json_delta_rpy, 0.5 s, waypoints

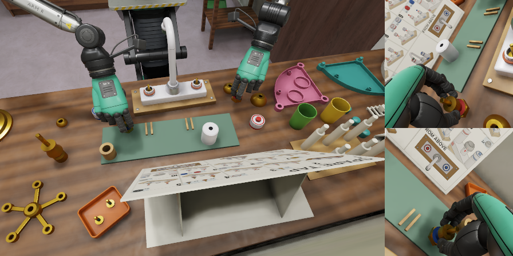R 520 -125 829, 0 -1 -100, 99 14 0, 18, tips 15 29 124, 24 61 125, 6 63 125, -10 40 60, -21 40 54. L 472 224 833, 0 -1 -100, -80 60 -1, 18, tips 15 -29 124, 25 -61 125, 6 -63 125, -10 -40 59, -21 -40 53. Base. Camera 887 -40 1335, -52 15 -84, 22 98 5

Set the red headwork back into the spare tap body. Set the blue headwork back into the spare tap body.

{"right": {"position": {"x": -22.6, "y": 3.4, "z": 68.6}, "rotation": {"roll": 0.2, "pitch": 0.4, "yaw": 37.5}, "grip": 0.03, "thumb": {"thumb_x": 2.0, "thumb_y": 18.5, "thumb_z": -5.5}, "index": {"index_x": -2.0, "index_y": -9.1, "index_z": -3.0}, "middle": {"middle_x": 0.0, "middle_y": -7.5, "middle_z": -3.0}, "ring": {"ring_x": 0.0, "ring_y": 1.4, "ring_z": -2.8}, "little": {"little_x": -0.2, "little_y": 2.0, "little_z": -2.6}}, "left": {"position": {"x": -23.9, "y": -46.0, "z": 27.3}, "rotation": {"roll": 0.1, "pitch": -0.1, "yaw": -13.5}, "grip": 0.03, "thumb": {"thumb_x": 2.2, "thumb_y": -18.5, "thumb_z": -5.8}, "index": {"index_x": -3.0, "index_y": 11.1, "index_z": -3.0}, "middle": {"middle_x": -0.6, "middle_y": 8.4, "middle_z": -2.9}, "ring": {"ring_x": 0.1, "ring_y": -2.4, "ring_z": -2.3}, "little": {"little_x": 0.0, "little_y": -0.9, "little_z": -1.7}}}
